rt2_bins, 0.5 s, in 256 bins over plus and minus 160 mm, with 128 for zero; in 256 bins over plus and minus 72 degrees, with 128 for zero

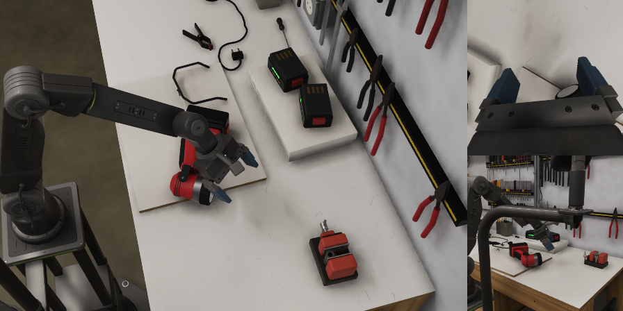R 472 -94 130, 46 -33 -83, -77 -61 -18, 94. Camera 291 -724 1187, 15 54 -83, 97 -26 0

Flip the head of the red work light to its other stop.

0 75 158 124 123 145 162 0
